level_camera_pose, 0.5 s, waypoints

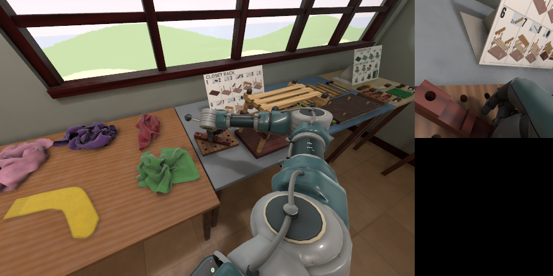R 27 527 544, 0 100 0, 33 0 94, 27, tips 15 18 124, 15 76 126, 6 43 74, -10 40 65, -22 39 59. Base. Camera 571, 0 70 71, 100 0 0
R507632386500600500533500594027t500500500i500500500m500500500r500500500l500500500 B500500500

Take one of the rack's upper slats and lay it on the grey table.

R496594384499600502476497597027m500500499r500501500
